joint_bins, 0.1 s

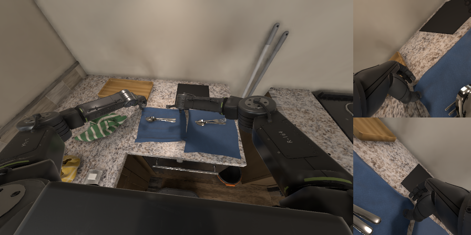R joints 75 5 -108 65 42 -54 83, 610 31 955, 2 0 -100, 100 4 2, 30, tips 13 18 104, 17 61 105, 3 60 105, -10 61 102, -23 62 92. L joints 58 49 -80 81 44 -41 43, 610 273 953, 2 0 -100, -99 10 -2, 29, tips 13 -19 104, 17 -60 105, 4 -60 105, -10 -61 102, -23 -62 92. Torso joints 882. Base. Head 6 54. Camera 127 9 1542, 58 6 -81, 10 -100 0

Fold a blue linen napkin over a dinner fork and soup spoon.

127 127 127 125 128 130 128 95 128 128 128 128 128 128 128 128 128 128 128 128 128 128 128 127 127 128 126 128 129 128 90 128 128 128 128 128 128 128 128 128 128 128 128 128 128 128 128 128 128 128 128 128
